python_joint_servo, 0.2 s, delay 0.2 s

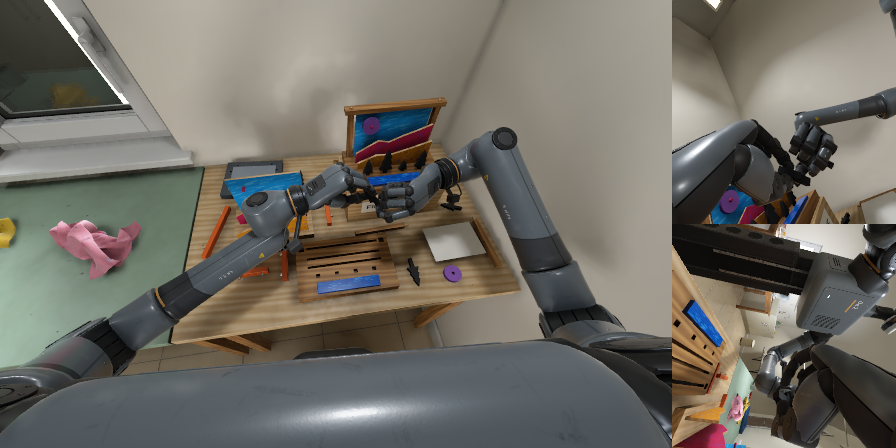R joints 10 37 -1 108 124 -95 -131, 446 -120 212, 28 88 -38, -88 40 28, 8, tips 17 29 108, 25 64 109, 6 43 72, -13 41 64. L joints 17 36 -49 106 -36 21 77, 455 -99 229, 20 -83 -53, -21 49 -85, 0, tips 14 -37 122, 24 -55 124, 6 -44 64, -13 -42 57. Torso joints 641. Base. Head -4 57. Camera 120 -5 641, 54 -4 -84, -8 -100 0
right.servo_j([0.167, 0.653, -0.025, 1.882, 2.168, -1.659, -2.290])
right.gripper.move(0.008)
right.move_thumb(0.017, 0.029, 0.108)
right.move_index(0.025, 0.064, 0.109)
right.move_middle(0.006, 0.043, 0.072)
right.move_ring(-0.013, 0.041, 0.064)
left.servo_j([0.302, 0.627, -0.851, 1.850, -0.624, 0.369, 1.348])
left.gripper.move(0.000)
left.move_thumb(0.014, -0.037, 0.122)
left.move_index(0.024, -0.055, 0.124)
left.move_middle(0.006, -0.044, 0.064)
left.move_ring(-0.013, -0.042, 0.057)
torso.move(0.641)
base.move(0.000, 0.000, 0.000)
head.move(-0.076, 1.003)

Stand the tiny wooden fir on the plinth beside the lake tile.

right.servo_j([0.100, 0.731, 0.046, 1.980, 2.149, -1.632, -2.212])
right.gripper.move(0.009)
right.move_index(0.026, 0.064, 0.109)
right.move_middle(0.006, 0.044, 0.074)
right.move_ring(-0.013, 0.040, 0.066)
left.servo_j([0.301, 0.628, -0.851, 1.850, -0.624, 0.370, 1.348])
left.move_thumb(0.022, -0.056, 0.115)
left.move_index(0.022, -0.035, 0.115)
left.move_middle(0.006, -0.045, 0.063)
left.move_ring(-0.013, -0.043, 0.056)
